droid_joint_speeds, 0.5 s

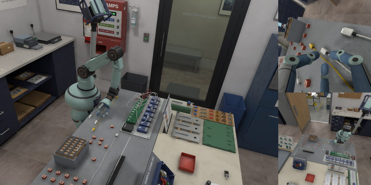R joints 8 41 141 -91 59 9, 236 -255 923, -16 -85 -50, 10 49 -87, 26, tips 0 -21 146, 18 10 146, -18 11 146. Torso joints 315. Base. Camera 877 -1500 2023, -21 82 -53, 95 29 8

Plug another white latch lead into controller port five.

[0.14, 0.03, -0.04, -0.11, 0.00, -0.02, 0.81, 0.000, 0.000, 0.000, 0.000, 0.000, 0.000, 0.000, 0.000, 0.000, 0.000, 0.000, 0.000, 0.000]
